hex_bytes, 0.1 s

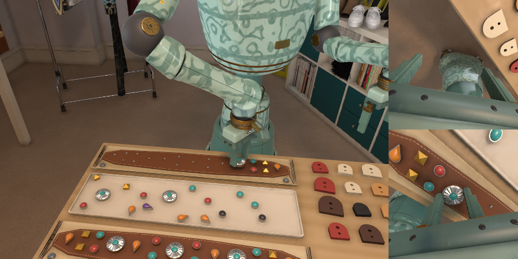R 126 587 700, 0 100 0, -73 0 -68, 38. L 544 527 790, 0 100 0, -88 0 -48, 110. Base. Camera 628, 0 57 82, 100 1 0

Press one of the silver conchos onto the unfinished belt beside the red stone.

800800800800800800FFF800800800800800800000800800800
